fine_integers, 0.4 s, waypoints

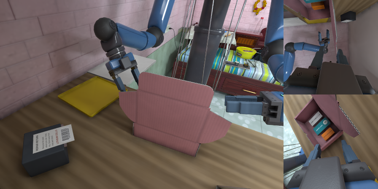R 535 -222 968, 16 53 -83, 85 -50 -16, 63. L 591 84 1041, 1 -97 -25, 95 -6 29, 40. Base. Camera 992 -31 1300, -77 -26 -58, -35 93 5
53542,-22215,96838,-23513,-12648,-5684,6276,59124,8367,104083,15396,11429,-8692,4005,0,0,0

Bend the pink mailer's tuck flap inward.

55518,-25876,98179,-20782,-14995,-7463,6276,60202,7425,106176,13070,11916,-11325,4004,6,-6,0
